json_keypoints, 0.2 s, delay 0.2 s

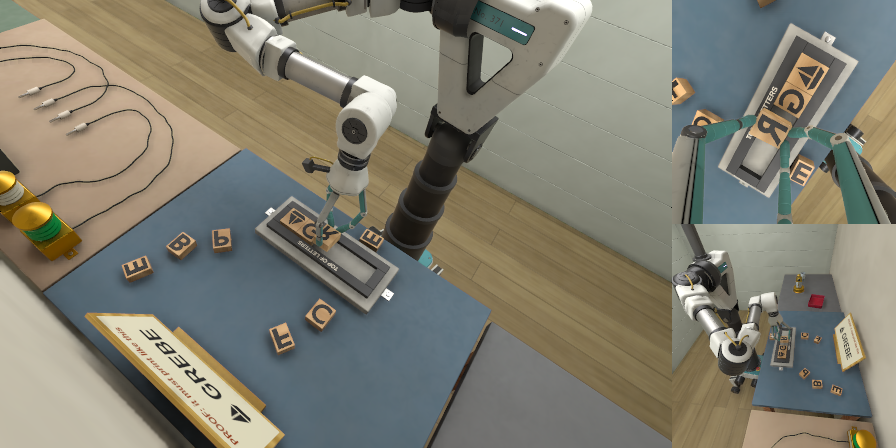R 361 -64 83, 12 2 -99, -99 -10 -12, 39, tips 0 -53 200, 10 7 200, -9 7 200. Base. Camera 760 206 779, -48 -32 -81, -68 73 11
{"arm": {"points": [346.3, -66.8, 201.8, 389.8, -61.3, 86.3, 331.7, -67.4, 79.1], "thumb": [0.0, -53.4, 200.2], "index": [10.4, 6.8, 200.1], "middle": [-9.3, 6.9, 199.8]}, "base": [0.0, 0.0, 0.000]}

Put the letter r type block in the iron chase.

{"arm": {"points": [340.7, -71.8, 194.2, 376.2, -67.9, 77.5, 332.7, -73.0, 72.4], "thumb": [0.0, -43.5, 199.8], "index": [7.3, 0.3, 198.3], "middle": [-6.8, -0.2, 198.2]}, "base": [-0.1, 0.1, 0.000]}
